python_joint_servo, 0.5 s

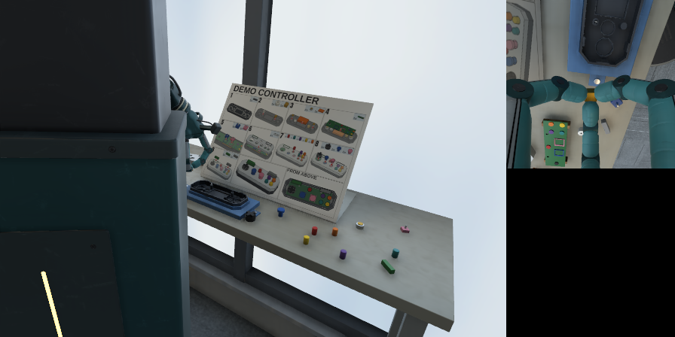R joints 3 -6 121 -38 -93 -132, 353 -94 54, -5 -8 -100, -46 89 -5, 11, tips 0 -13 136, 12 7 136, -12 7 136. Torso joints 660. Base. Camera -400 -141 376, 91 -15 -38, -14 -99 6
arm.servo_j([0.053, -0.099, 2.109, -0.665, -1.619, -2.304])
arm.gripper.move(0.011)
arm.move_thumb(0.000, -0.013, 0.136)
arm.move_index(0.012, 0.007, 0.136)
arm.move_middle(-0.012, 0.007, 0.136)
torso.move(0.660)
base.move(0.000, 0.000, 0.000)

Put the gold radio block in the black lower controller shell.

arm.servo_j([0.497, -0.259, 2.246, -0.520, -1.427, -2.552])
arm.gripper.move(0.000)
arm.move_thumb(0.000, -0.011, 0.134)
arm.move_index(0.007, 0.004, 0.133)
arm.move_middle(-0.008, 0.004, 0.133)
